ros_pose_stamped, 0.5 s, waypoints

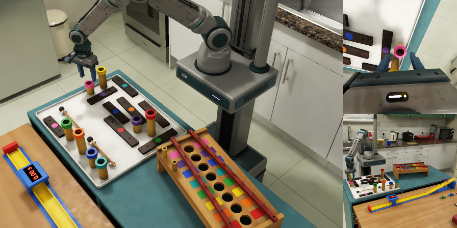R 492 -361 103, -1 0 -100, 34 -94 0, 57. Base. Camera 1128 944 1181, -48 -55 -68, -75 66 0
pose: {position: {x: 0.4915, y: -0.3608, z: 0.1035}, orientation: {x: -0.985, y: -0.171, z: 0.005, w: 0.001}}
gripper: {position: 0.0569}
base: {forward: 0.0000, left: 0.0000, turn_left: 0.000}

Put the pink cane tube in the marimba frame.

pose: {position: {x: 0.4924, y: -0.3616, z: 0.0621}, orientation: {x: -0.985, y: -0.171, z: -0.001, w: -0.001}}
base: {forward: -0.0001, left: 0.0000, turn_left: 0.000}
